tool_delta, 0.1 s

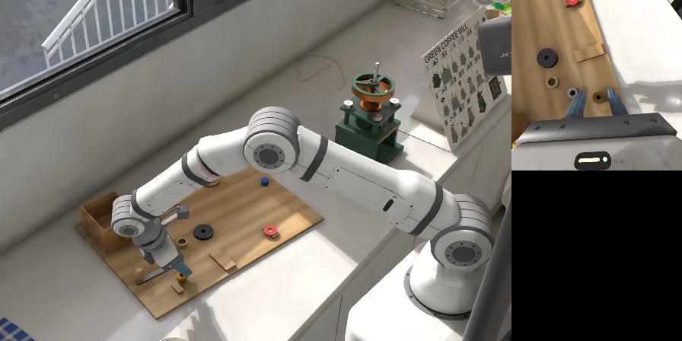R -149 1169 1079, 42 88 22, 46 1 -89, 42. Base. Camera 1233, 1 64 77, 100 -2 0

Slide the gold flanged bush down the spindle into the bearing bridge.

R497501504 B500500500
